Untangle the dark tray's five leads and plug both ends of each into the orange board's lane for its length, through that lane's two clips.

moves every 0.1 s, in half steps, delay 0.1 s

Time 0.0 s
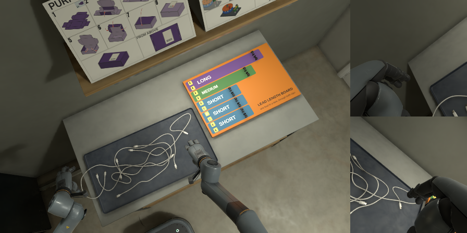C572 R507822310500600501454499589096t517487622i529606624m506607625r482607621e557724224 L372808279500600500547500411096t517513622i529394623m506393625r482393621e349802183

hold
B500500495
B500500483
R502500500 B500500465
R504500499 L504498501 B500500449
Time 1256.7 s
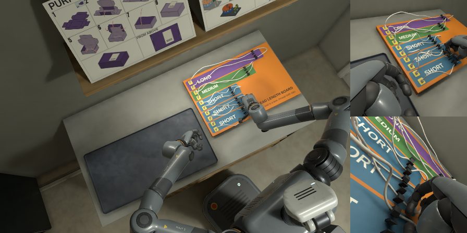C572 R582867387520598504471502596004t517532607i525561609m506544573r487540566e657773350 L515831327570569482514462408010t517472608i526435609m506456575r487460566e462744239

Rm500500501
hold
Ri500500501
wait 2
R500484500
R500470500t500498500i500503500
R502464500t501492501i501509500
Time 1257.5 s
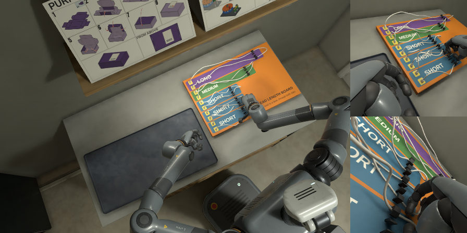C572 R582866387520598504471502596005t517531607i525561609m506544575r487541567e657773350 L515831328570569482514462408010t517472608i526435609m506456575r487460566e462744239

R508464500500500502500
R524456502497502512500t500494501
R541448501495504521500t500497500
R555442501492504527500t500499499
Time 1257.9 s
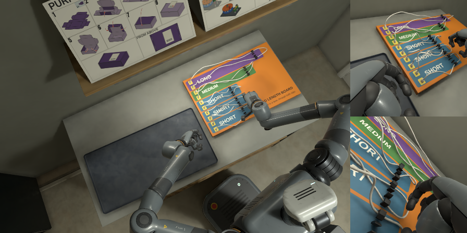C572 R584857387517599503472501596016t517524608i526569609m506544575r487541567e662765349 L514832328570569482514462408010t517472608i526435609m506456575r487460566e462744239

R562438498491504529500
R569440494490504533500
R570448492490502533500
R551466492493500523500
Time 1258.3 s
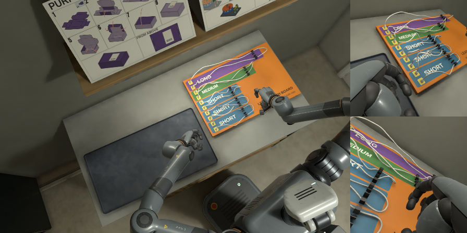C572 R595846387498600499474500597018t517523607i526570609m506544575r487541567e672739340 L515831328570569482514462408010t517472608i526435609m506456575r487460566e462744239

R532486493495500511500
R523494497496500507500
R521494497496500507500
R519492496498500508500
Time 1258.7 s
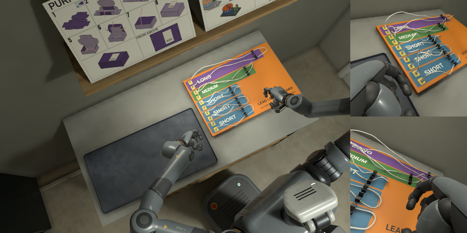C572 R605839385483598494475501597018t517523607i526570609m506544575r487541567e671725335 L515831327570569482514462408010t517472608i526435609m506456575r487460566e462744239

R519490496498500510500e508490483
R521492497498500508500e515496479
R521492497498500508500e520502476
R523492497496500507500e523506471
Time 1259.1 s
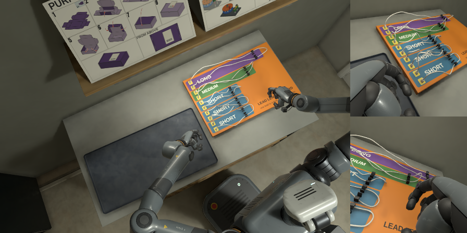C572 R609837384477597493475501597018t517523607i526570609m506544575r487541567e672723331 L515831327570569482514462408010t517472608i526435609m506456575r487460566e462744239

R524490502e527512465
R520492501499500504500e530520462
R510496492499500506500e530528462
R510494494499500506500
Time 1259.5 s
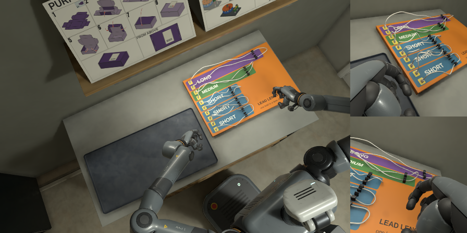C572 R614835384473596492475501597018t517523607i526570609m506544575r487541567e678725324 L515832328570569482514462408010t517472608i526435609m506456575r487460566e462744239

R513494497499500506500
R512498495497500505500
hold
R502500499500500502500
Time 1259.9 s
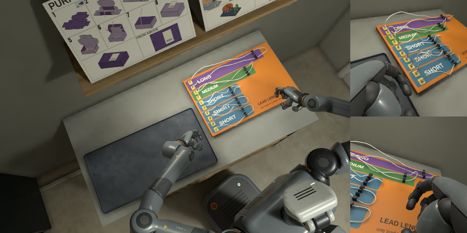C572 R616835382469594490475501597018t517523607i526570609m506544575r487541567e684732315 L515831327570569482514462408010t517472608i526435609m506456575r487460566e462744239

hold
hold
R488500516501500496500t500503500i500497499
R477504529502500492500t500505500i500495499
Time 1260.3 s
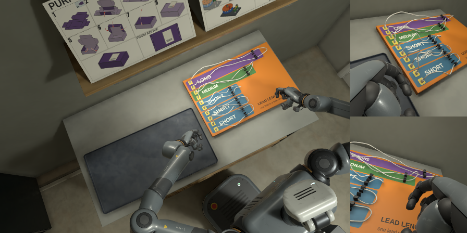C572 R616835382468594490475501597018t517523607i526570609m506544575r487541567e684733314 L515831327570569482514462408010t517472608i526435609m506456575r487460566e462744239

R467508533502500492500i500495500
R463510534502500492500i500495500
R465508535502500490500i500496500
R470508532504500491500t500501500
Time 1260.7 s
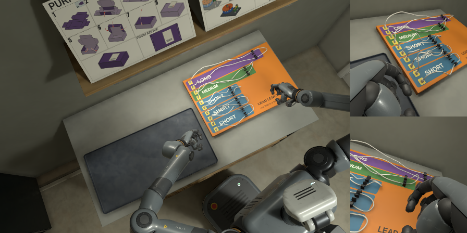C572 R611835388472596491475502597011t517527607i526565609m506544575r487541567e676727329 L515832328570569482514462408010t517472608i526435609m506456575r487460566e462744239

R466508537505500489500t500502500
R452510554506500485500
R441518566507500481500t500501499i500498499r500500499
R433526573507500481500t500499500i500500501r500499500e454558563
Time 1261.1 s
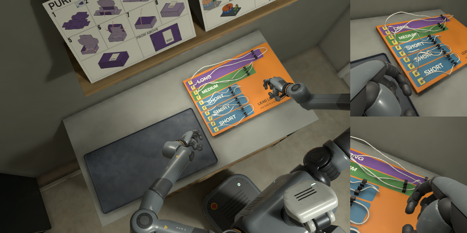C572 R602838399481598494474501597007t518529608i525562609m506544575r487541567e671732338 L515831327570569482514463408010t517472608i526435609m506456575r487460566e462744239

R431530576507500481500t500502499i500498499m500500499r500500499e441558566
R431528576509500481500t500502501i500501501m500500501r500500501
R436534569507500481500t500502500i500498499m500500499r500501500
R441536566507500481500t500504499i500496499m500500498r500500498
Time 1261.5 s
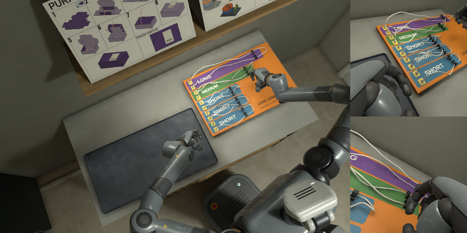C572 R588845415495600497475502597005t518531607i525561608m506544574r487540566e660745351 L514831328570569482514462408010t517472608i526435609m506456575r487460566e462744239

R449540558508500485500t499500500i500501500m500500501r500499500
R463544543506500491500i500502501m500500501r500499501
R477546529t500498501
R487544520
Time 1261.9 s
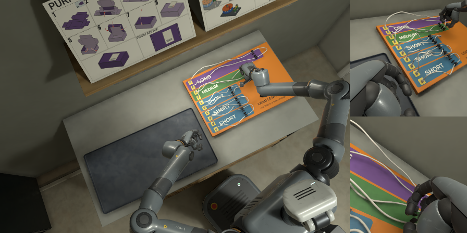C572 R578854426505600499475502597004t517532607i525561608m506544575r487540566e645757359 L514832328570569482514462408010t517472608i526435609m506456575r487460566e462744239

R491536512
R496518507e485508503
R497504503e493498503
R500498502
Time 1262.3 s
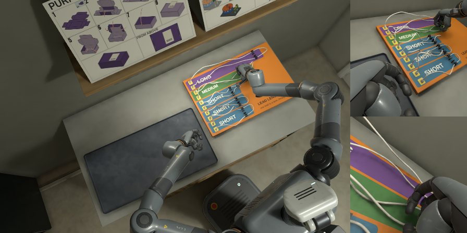C572 R576862429505600500475502597005t517531608i525561609m506544575r487540567e639763361 L515831328570569482514462408010t517472608i526435609m506456575r487460566e462744239

hold
hold
R500502500
R500508500
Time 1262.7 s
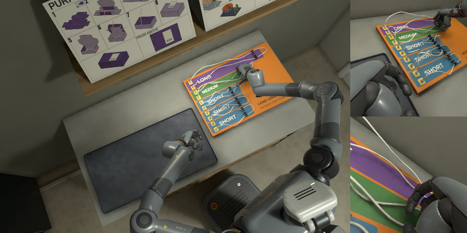C572 R576862430505600500475501597005t517531608i525561609m506544575r487540567e639762361 L515831327570569482514462408010t517472608i526435609m506456575r487460566e462744239

R498516501
R498520501
R496518499
R498510500
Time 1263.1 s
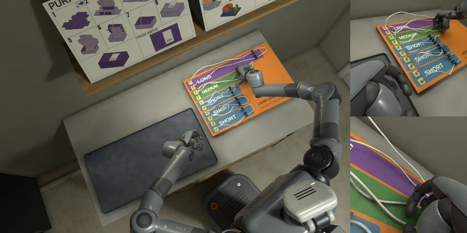C572 R575864430505600500475501597005t517531608i525561609m506544575r487540567e638765361 L515831327570569482514462408010t517472608i526435609m506456575r487460566e462744239

hold
hold
Rt500504500i500497500
R500500500t500506500i500495500
hold
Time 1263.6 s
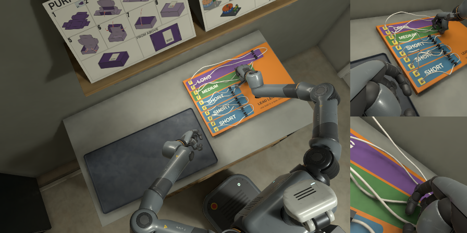C572 R575866430505600500475501597005t517531608i525561609m506544575r487540567e637766361 L515831327570569482514462408010t517472608i526435609m506456575r487460566e462744239

Rt500504500i500495500
Ri500495500
Rt500502500i500495500
Rt500503500i500495500
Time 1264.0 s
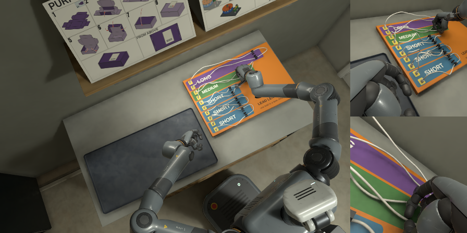C572 R575866430505600500475501597000t517537608i525556609m506544575r487540567e637766361 L515831327570569482514462408010t517472608i526435609m506456575r487460566e462744239

Rt500504500i500495499
Rt500505499i500495498
Rt500502499i500498499
Rt500504497i499495497m500500499r500501499
Rt501507496i500492495m500500497r500500497
Rt501509495i499491494
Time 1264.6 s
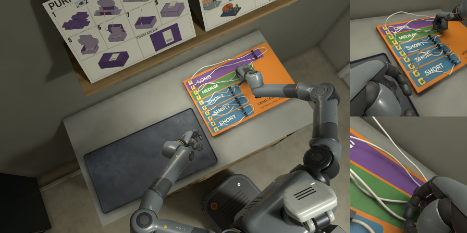C572 R575866430505600500475501597000t517538609i524552610m506544574r487540566e637766361 L515831327570569482514462408010t517472608i526435609m506456575r487460566e462744239

Rm500500497r500500497
Rm500500497r500500497
Rm500500497r500500497
Rm500500497r500500497
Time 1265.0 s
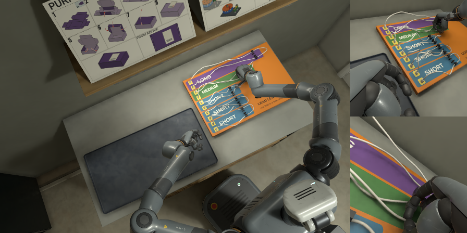C572 R575866430505600500475501597000t518538608i524552610m506544571r487540563e637766361 L515831327570569482514462408010t517472608i526435609m506456575r487460566e462744239

R500500500500502500500m500500497r500500497
R506502501500506500500m500500497
R510502502500512500500m500500497r500501497
R512502503500514500500m500500497
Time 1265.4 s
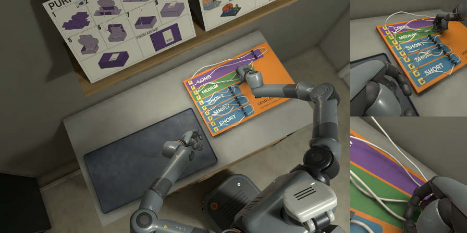C572 R575867430505600500477501597000t518538608i524552610m506544567r487540559e637766361 L515831327570569482514462408010t517472608i526435609m506456575r487460566e462744239

R511502505500510500500
R515502508500508498500m500501498r500501499
R515500508500506498500
R515500508500506498500r500502499
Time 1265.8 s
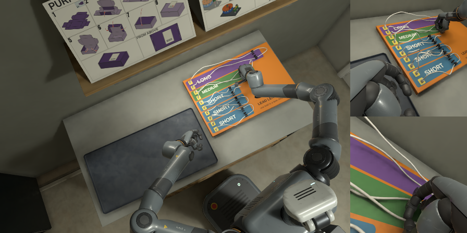C572 R579867431506600500486501599000t518538608i524552610m506544564r487542557e637767360 L515831327570569482514462408010t517472608i526435609m506456575r487460566e462744239

R515498508500506498500
R509500504
R504500501
hold
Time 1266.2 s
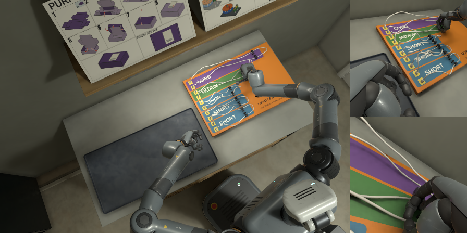C572 R581867433507600500489501599000t518538608i524551610m506545563r486543556e638767360 L515831327570569482514462408010t517472608i526435609m506456575r487460566e462744239

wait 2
Rt501505497i500496496m500499502r500499502
Rt500499498i500504498m500500506r500497506
Rt500494499i501509499m500498508r500498506
Rt500493500i501509500m500499508r500498507
Rm500500506r500500506
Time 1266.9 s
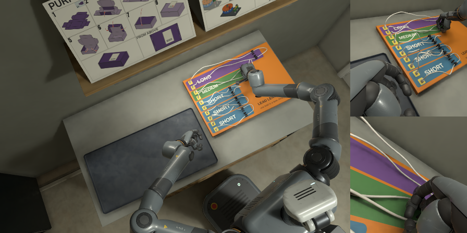C572 R581867432507600500489501599000t518537607i525555608m506544569r487541561e638767360 L515831327570569482514462408010t517472608i526435609m506456575r487460566e462744239

hold
Rr500500502
Rm500500501
hold
Rt500501500
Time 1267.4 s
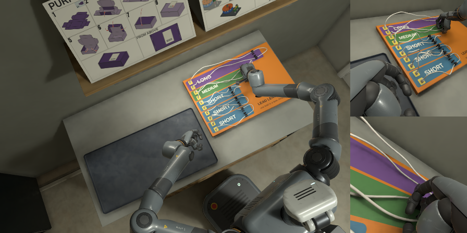C572 R581867432507600500489501599005t518531608i525561609m506544575r487540567e638767360 L515831328570569482514462408010t517472608i526435609m506456575r487460566e462744239

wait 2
R500496500
R500492500
R500488500
R500486500
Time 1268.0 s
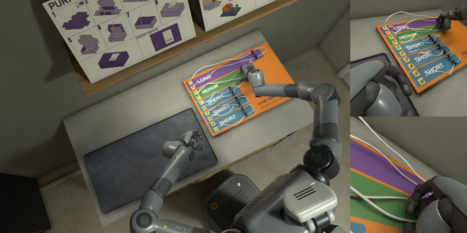C572 R581866432507600500489501599004t518532608i525561609m506544575r487540567e638766360 L515831328570569482514462408010t517472608i526435609m506456575r487460566e462744239

R502482500
R500482500
R500480500
R500478500
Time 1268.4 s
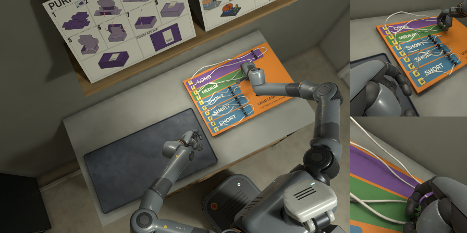C572 R581862432507600500489501599004t518532608i525561609m506544575r487540567e639764360 L515831327570569482514462408010t517472608i526435609m506456575r487460566e462744239

R500474500
R500474500e503480503
R500474500
R500478500
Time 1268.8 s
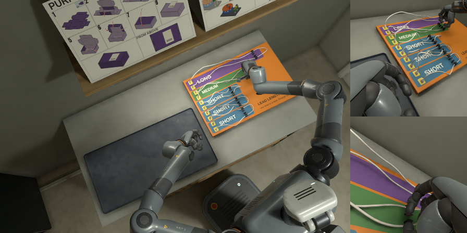C572 R581857433507600500489501599004t518532608i525561609m506544575r487540567e641760360 L515831327570569482514462408010t517472608i526435609m506456575r487460566e462744239

R500486498
hold
hold
hold
R491492475
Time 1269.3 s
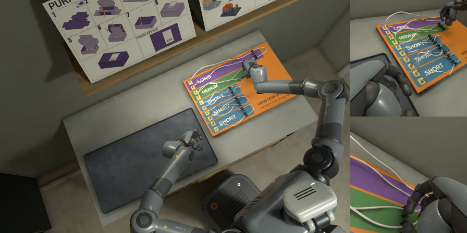C572 R581854432507600500489501599004t518532608i525561609m506544575r487540567e642758360 L515831327570569482514462408010t517472608i526435609m506456575r487460566e462744239

R483482449
R479476433
R478474429
R480476438
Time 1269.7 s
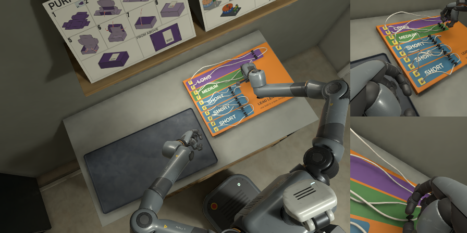C572 R579852425507600500489501599004t518532608i525561609m506544575r487540567e645756359 L515831328570569482514462408010t517472608i526435609m506456575r487460566e462744239

R485482451
R492492473
R498498491
hold
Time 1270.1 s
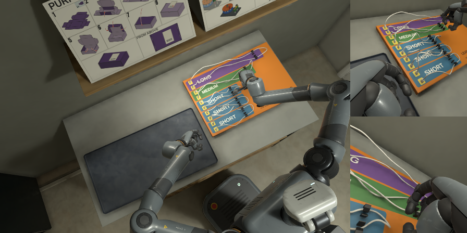C572 R575848413507600500489501599004t518532608i525561609m506544575r487540567e648754358 L515831327570569482514462408010t517472608i526435609m506456575r487460566e462744239

hold
R518480494497490503500t499497500i500503500e523470491
R541458485496480507500t500491500i501508500
R561440477495470511500i501508500
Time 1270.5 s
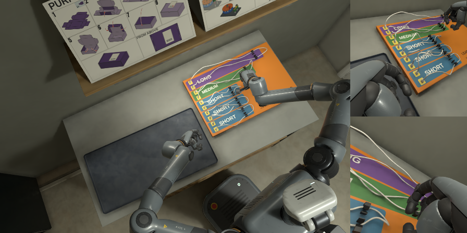C572 R577844412505600499483502599006t517531608i525563609m506544575r487540567e650751358 L514831328570569482514462408010t517472608i526435609m506456575r487460566e462744239

R572430472494464515500
R576422473492462517500
R574426474492462515500
R560438479493466513500
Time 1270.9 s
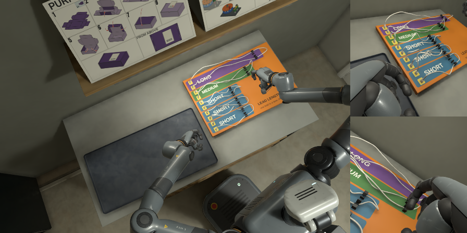C572 R590831407497600496461503592017t518523608i526570609m506544575r487540567e666735344 L515831327570569482514462408010t517472608i526435609m506456575r487460566e462744239

R547450484494474509500
R542456487496478509500
R540462487496480507500
R538464486496480507500e515486462
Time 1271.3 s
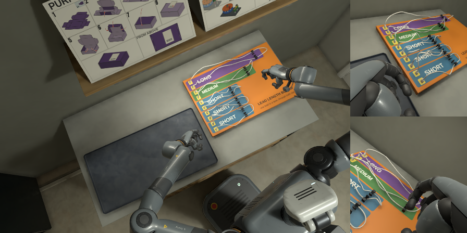C572 R602819403490599491443501582017t518523608i526570609m506544575r487540567e674725331 L515831327570569482514462408010t517472608i526435609m506456575r487460566e462743239

R524474487497486505500
hold
R500500498498498500500
hold
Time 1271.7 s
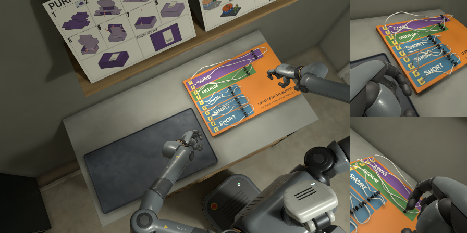C572 R607813400486598489435500576017t518523608i526570609m506544575r487540567e676723326 L515831327570569482514462408010t517472608i526435609m506456575r487460566e462744239

hold
hold
hold
hold
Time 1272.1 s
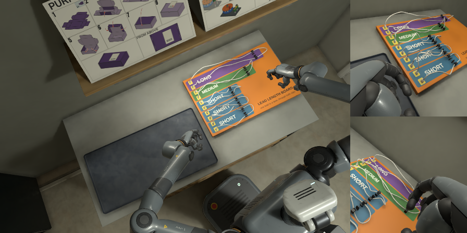C572 R607814400487598488435500576017t518523608i526570609m506544575r487540567e676723326 L515831327570569482514462408010t517472608i526435609m506456575r487460566e462744239

hold
hold
hold
hold
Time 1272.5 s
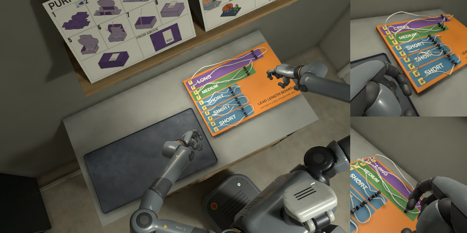C572 R607814400487598488435500576017t518523608i526570609m506544575r487540567e676723326 L515831328570569482514462408010t517472608i526435609m506456575r487460566e462744239

hold
hold
hold
hold
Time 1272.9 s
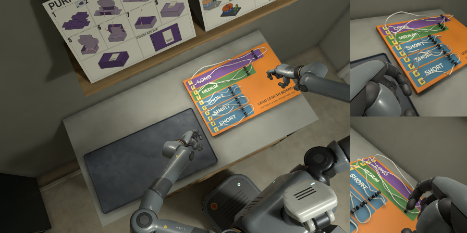C572 R607814400487598488435500576017t518523608i526570609m506544575r487540567e676723326 L515831327570569482514462408010t517472608i526435609m506456575r487460566e462744239

done
